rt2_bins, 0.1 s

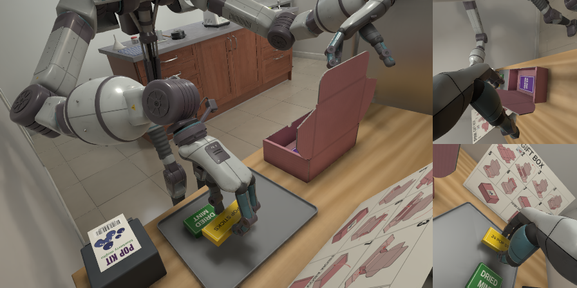R 823 -337 956, 1 -11 -99, 100 9 0, 39, tips 22 27 153, 30 86 155, 6 87 154. L 818 172 1108, 48 -39 -78, 65 76 2, 119, tips 21 14 152, 30 -127 154, 6 -130 154. Base. Camera 1120 -558 1363, -68 49 -54, 65 75 -14

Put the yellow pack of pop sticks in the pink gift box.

0 121 140 131 128 128 143 202 128 128 128 128 128 128 128 128 128 128 128 128 128 128 128 0 128 128 128 128 128 128 128 128 128 128 128 128
